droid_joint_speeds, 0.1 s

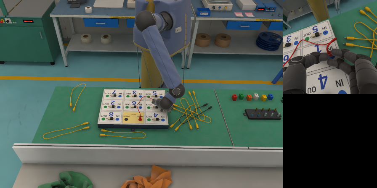R joints -39 132 -7 88 -64 69 73, 522 -669 73, -45 47 -76, 87 44 -24, 0, tips 0 -14 160, 15 12 161, -15 3 157. Torso joints 554. Base. Camera 1166 -1551 1194, -50 53 -68, 71 70 2

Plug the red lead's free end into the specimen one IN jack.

[0.15, -0.10, 0.05, 0.10, 0.02, -0.23, 0.14, 1.00, 0.000, 0.060, -0.044, 0.000, -0.045, -0.030, 0.000, -0.041, -0.026, 0.000, 0.000, 0.000, 0.00]
